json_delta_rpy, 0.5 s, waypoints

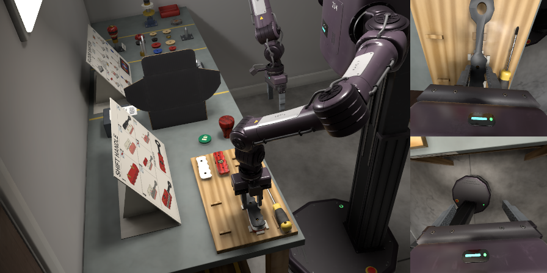R 253 -208 933, 0 17 -98, 17 -97 -17, 110. L 438 289 908, 0 0 -100, -99 -11 0, 36. Base. Camera 553 1126 1851, 0 -79 -62, -99 8 -10

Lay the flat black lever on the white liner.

{"right": {"position": {"x": 0.1, "y": -0.4, "z": -0.1}, "rotation": {"roll": -0.2, "pitch": -0.1, "yaw": 0.1}}, "left": {"position": {"x": 0.8, "y": 0.3, "z": -5.7}, "rotation": {"roll": 0.3, "pitch": 0.0, "yaw": -0.3}, "grip": 0.24}, "base": {"forward": -0.4, "left": 0.4, "turn_left": 0.0}}
